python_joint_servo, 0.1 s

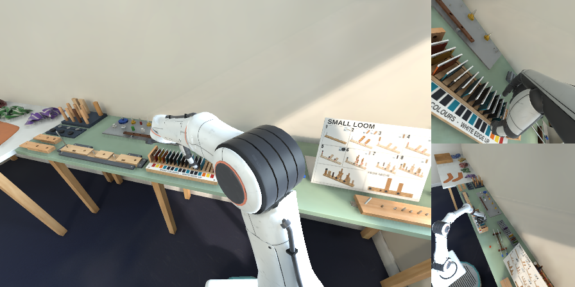R joints -35 21 94 -66 69 48, 631 232 73, -6 -30 -95, 97 -25 2, 51, tips 21 16 177, 21 116 178, 9 62 105, -14 56 92, -31 57 82. Torso joints 364. Camera 27 157 643, 78 -1 -62, -1 -100 0
arm.servo_j([-0.617, 0.374, 1.645, -1.150, 1.202, 0.845])
arm.gripper.move(0.051)
arm.move_thumb(0.021, 0.016, 0.177)
arm.move_index(0.021, 0.116, 0.178)
arm.move_middle(0.009, 0.062, 0.105)
arm.move_ring(-0.014, 0.056, 0.092)
arm.move_little(-0.031, 0.057, 0.082)
torso.move(0.364)

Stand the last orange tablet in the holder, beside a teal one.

arm.servo_j([-0.617, 0.371, 1.643, -1.150, 1.206, 0.840])
arm.move_ring(-0.014, 0.057, 0.094)
arm.move_little(-0.031, 0.057, 0.083)
